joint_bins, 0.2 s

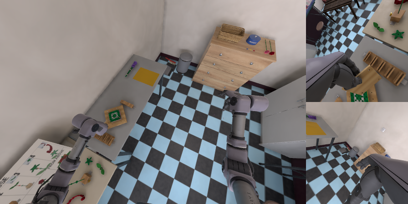R joints 24 25 91 25 -78 1, 592 -424 1120, 0 0 -100, 100 0 0, 96, tips 15 -12 123, 26 105 124, 5 106 125, -16 106 122, -40 102 103. L joints -14 32 117 40 -96 -111, 335 410 985, 38 36 -85, 46 73 52, 0, tips 15 -40 124, 21 -55 125, 5 -54 125, -12 -42 56, -28 -39 51. Torso joints 656. Base. Camera 222 8 1748, 44 6 -90, 13 -99 0

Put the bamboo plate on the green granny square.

128 128 128 128 128 128 255 128 128 128 128 128 128 128 128 128 128 128 128 128 128 128 129 88 128 55 140 87 0 128 128 128 128 128 128 128 128 128 128 128 128 128 128 128 128 128 128 128
